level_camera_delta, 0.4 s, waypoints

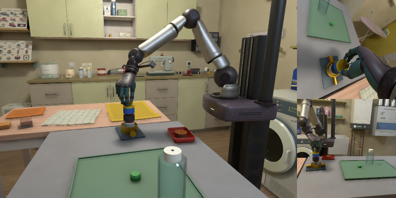R -93 211 866, -1 100 1, -38 1 -92, 34, tips 15 22 125, 24 72 125, 6 70 125, -10 40 66, -21 39 60. Base. Camera 1187, 0 22 97, 100 0 0

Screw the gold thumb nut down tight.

R500501502499379499501t500500500i500500500m500502501r500500499l500500500 B500500500
